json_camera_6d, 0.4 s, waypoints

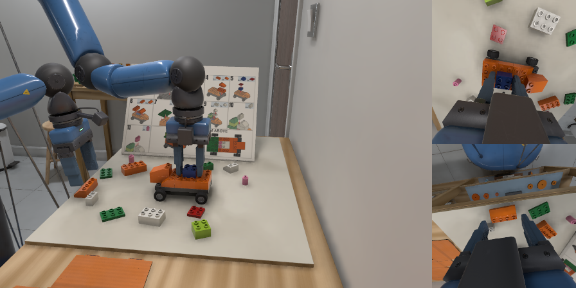R -319 69 744, 14 93 35, 5 -36 93, 74. L -62 60 732, -1 93 36, -99 -5 10, 39. Base. Camera 396, 1 -93 -36
{"right": {"position": [-0.319, 0.069, 0.744], "rotation": [-0.989, 0.108, 0.099, 0.054, -0.358, 0.932], "gripper": 0.074}, "left": {"position": [-0.062, 0.060, 0.732], "rotation": [-0.113, 0.352, -0.929, -0.994, -0.048, 0.102], "gripper": 0.039}, "base": [0.000, 0.000, 0.000]}

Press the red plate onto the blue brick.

{"right": {"position": [-0.320, 0.069, 0.744], "rotation": [-0.990, 0.103, 0.097, 0.054, -0.356, 0.933], "gripper": 0.074}, "left": {"position": [-0.062, 0.054, 0.730], "rotation": [-0.125, 0.356, -0.926, -0.992, -0.060, 0.111], "gripper": 0.046}, "base": [0.000, 0.000, 0.000]}
